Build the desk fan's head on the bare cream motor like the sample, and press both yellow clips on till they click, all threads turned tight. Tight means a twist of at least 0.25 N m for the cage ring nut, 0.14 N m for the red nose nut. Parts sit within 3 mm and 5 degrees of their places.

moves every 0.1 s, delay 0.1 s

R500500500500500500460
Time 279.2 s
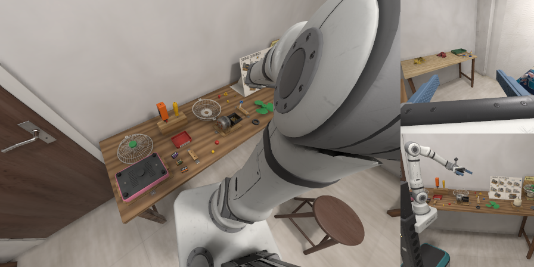C552 R605562350599511494495490401110e529512272 E487552

R496501509502497501460
R490503522506493503460
R486503539512489505460
R484501552517486508460
R484499560522485511460
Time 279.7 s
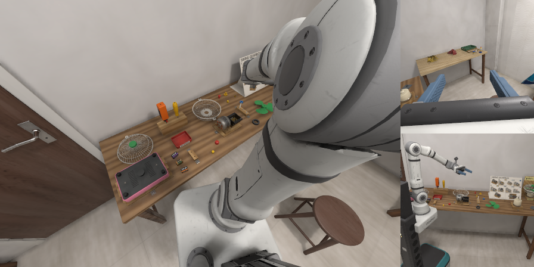C552 R601563361599515507507502400081e530512274 E487552

R484498562525486514460
R483498562527488518468
R482497561528490521500
R479497560529492524500
R477498558530495527500
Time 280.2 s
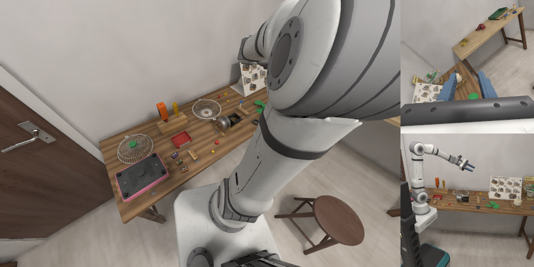C552 R591562392587533537518550415036e530513281 E487552

R472500555529497530500
R466503550528499533500
R459506543527502535500
R454511535524504537500
R449517527521506539500
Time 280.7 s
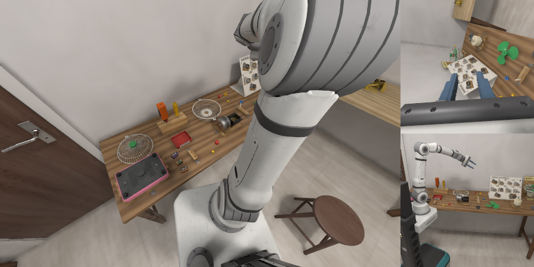C552 R574564417563551559478584450035e531514291 E487552

R446521519518508540500
R444524513515511541500
R444527510511513542500
R444531508507515542500
R443533507503518542500
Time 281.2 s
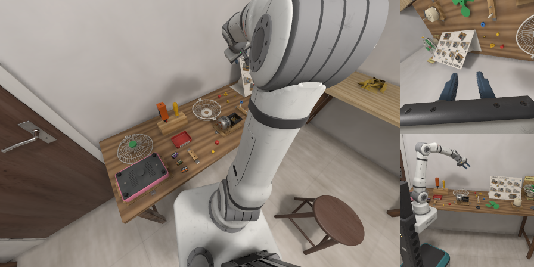C552 R546576426532568566419556481035e530515295 E487552

R441536507499520540500
R439539508496521538500
R438542510493520534500
R439542511490518529500
R442542514489516524500
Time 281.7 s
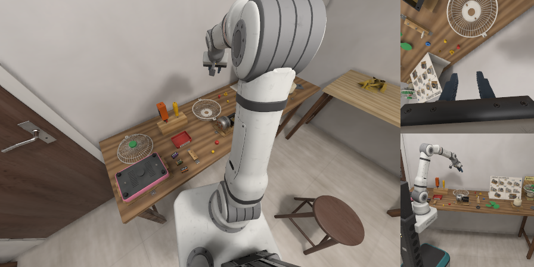C552 R516595430504583556401495515035e526518307 E487552

R445542516489514519500
R454537516490510514500
R466529515493506509500
R480517510496503505500
hold
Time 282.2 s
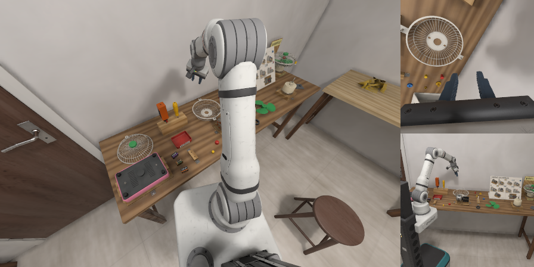C552 R493613437491590542410475536035e518528326 E487552

R498501500
hold
hold
R500497500
R500490500e500491499
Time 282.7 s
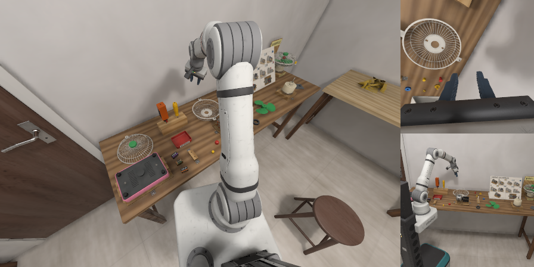C552 R492614438490591541410474536035e517529328 E487552

R500481500e500482500
R500475500e500476499
R501473499e500476499
R500474499e500477499
R500477500e500478500
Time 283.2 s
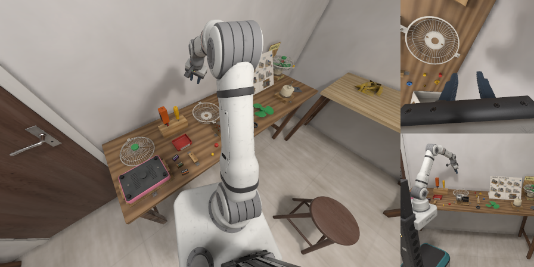C552 R492612438490591541410474536035e517530328 E487552

R500479500e500479500
R500482500e500479501
R500488500e499482502
R500496500
hold
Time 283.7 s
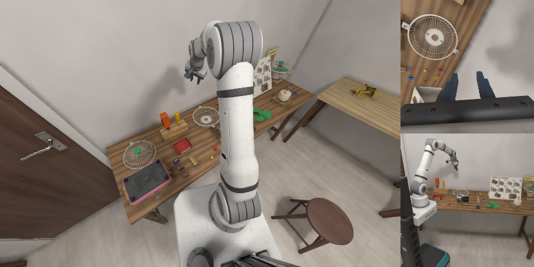C552 R492614438490591541410474536035e517530328 E487552

hold
hold
hold
E509501
E532503
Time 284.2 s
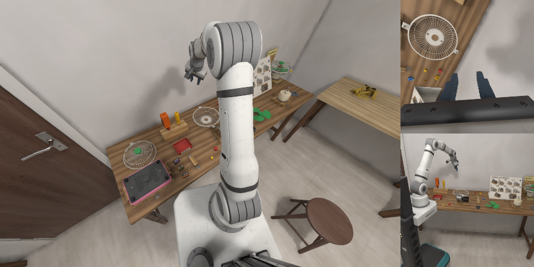C552 R492614438490591541410474536035e517529328 E487552

E565507
E592510
E602511
E590509
E560506
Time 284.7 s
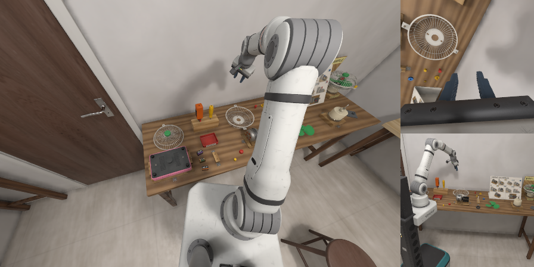C555 R566614428506591542429474566035e551528317 E508555

hold
hold
hold
hold
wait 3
B499500497
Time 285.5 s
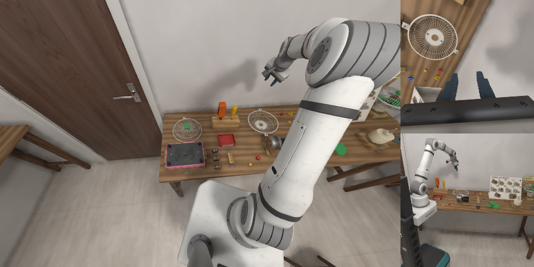C555 R596613416512591540441474576035e563528308 E517556

B498500491
B497500483
B496500474
R501499499 B495500465
R502500499500501500500 B494499456
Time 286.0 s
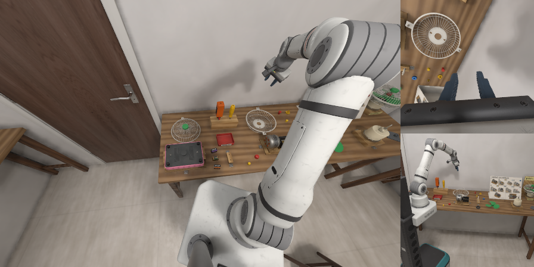C555 R596613416512591540441474576035e563528309 E517556

B492499447
B491498439
B490497431
R501500500 B489497422
B488496413
